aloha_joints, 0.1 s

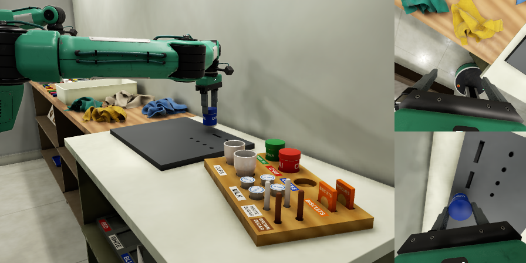R joints 85 37 -84 68 -95 91 -65, 734 -309 102, 0 -1 -100, -100 -10 0, 55. L joints 106 58 -92 113 102 -97 56, 517 288 241, 0 0 -100, 0 -100 0, 110. Torso joints 577. Base. Camera -272 -1045 378, 75 60 -28, 62 -79 -2
[1.854, 1.015, -1.609, 1.975, 1.787, -1.696, 0.971, 1.00, 1.483, 0.652, -1.474, 1.185, -1.663, 1.584, -1.141, 0.50, 0.577, 0.000, 0.000, 0.000]

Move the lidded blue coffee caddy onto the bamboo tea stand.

[1.854, 1.015, -1.609, 1.976, 1.787, -1.696, 0.971, 1.00, 1.488, 0.652, -1.472, 1.185, -1.661, 1.589, -1.140, 0.41, 0.578, 0.000, 0.000, 0.000]
